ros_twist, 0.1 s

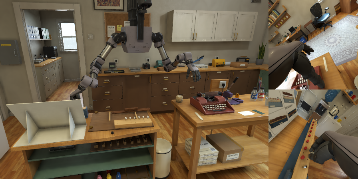R 323 -660 964, 0 2 -100, -34 -94 -2, 4, tips 15 36 124, 21 54 125, 5 55 125, -12 42 56, -28 40 51. L 488 350 1125, 0 0 -100, -100 0 0, 96, tips 15 12 123, 26 -105 124, 5 -106 125, -16 -106 122, -40 -102 103. Base. Camera 1654 -631 1478, -90 33 -30, 35 94 -1

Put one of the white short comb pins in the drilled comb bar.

right_twist: {linear: {x: 0.000, y: -0.008, z: -0.059}, angular: {x: 0.11, y: 0.04, z: -0.01}}
right_gripper: {position: 0.000}
right_thumb: {thumb_x: -0.009, thumb_y: -0.031, thumb_z: 0.006}
right_index: {index_x: 0.009, index_y: 0.011, index_z: 0.002}
right_middle: {middle_x: 0.000, middle_y: 0.017, middle_z: 0.010}
right_ring: {ring_x: 0.000, ring_y: 0.000, ring_z: 0.000}
right_little: {little_x: 0.000, little_y: 0.000, little_z: 0.000}
left_twist: {linear: {x: 0.000, y: 0.000, z: 0.000}, angular: {x: 0.00, y: 0.00, z: 0.00}}
left_gripper: {position: 0.096}
left_thumb: {thumb_x: 0.000, thumb_y: 0.000, thumb_z: 0.000}
left_index: {index_x: 0.000, index_y: 0.000, index_z: 0.000}
left_middle: {middle_x: 0.000, middle_y: 0.000, middle_z: 0.000}
left_ring: {ring_x: 0.000, ring_y: 0.000, ring_z: 0.000}
left_little: {little_x: 0.000, little_y: 0.000, little_z: 0.000}
cmd_vel: {linear: {x: 0.000, y: 0.000}, angular: {z: 0.00}}
